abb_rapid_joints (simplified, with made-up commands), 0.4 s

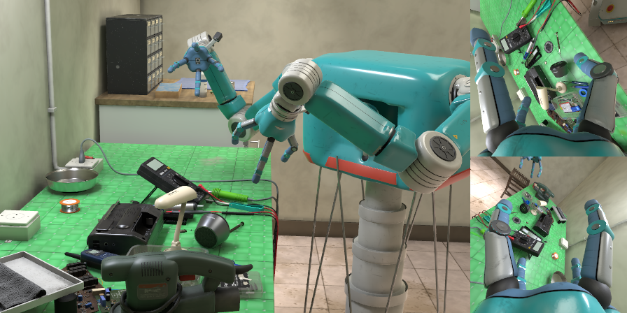R joints -5 49 74 115 -55 98 -114, 260 -489 347, 67 71 -24, 72 -69 -5, 126, tips 0 -73 123, 72 0 123, 0 72 123, -72 0 123. L joints 71 25 -31 83 -88 93 -161, 483 8 244, -16 -63 -76, -73 59 -34, 98, tips 0 56 123, 94 0 111, 0 -55 124, -94 0 111. Torso joints 356. Camera 1438 967 572, -66 -71 -25, -74 67 2
T_ROB_R: MoveAbsJ [-4.9,49.4,73.9,114.8,-55.0,98.5,-114.5], v10, fine, tool0;
T_ROB_R: g_MoveTo 126.1;
T_ROB_R: Set_thumb [0.0,-72.5,123.2];
T_ROB_R: Set_index [72.4,0.0,123.3];
T_ROB_R: Set_middle [0.0,72.4,123.3];
T_ROB_R: Set_ring [-72.4,0.0,123.3];
T_ROB_L: MoveAbsJ [71.1,25.5,-30.6,83.4,-87.5,93.3,-161.1], v10, fine, tool0;
T_ROB_L: g_MoveTo 97.5;
T_ROB_L: Set_thumb [0.0,56.1,123.4];
T_ROB_L: Set_index [93.6,0.0,111.0];
T_ROB_L: Set_middle [0.0,-54.8,123.6];
T_ROB_L: Set_ring [-93.6,0.0,110.9];
Set_torso [355.6];

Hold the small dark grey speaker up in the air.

T_ROB_L: MoveAbsJ [73.9,23.6,-40.3,88.2,-101.0,89.7,-162.0], v150, fine, tool0;
T_ROB_L: g_MoveTo 99.8;
T_ROB_L: Set_thumb [0.0,56.7,123.3];
T_ROB_L: Set_index [96.6,0.0,108.0];
T_ROB_L: Set_middle [0.0,-56.3,123.6];
T_ROB_L: Set_ring [-96.6,0.0,108.0];
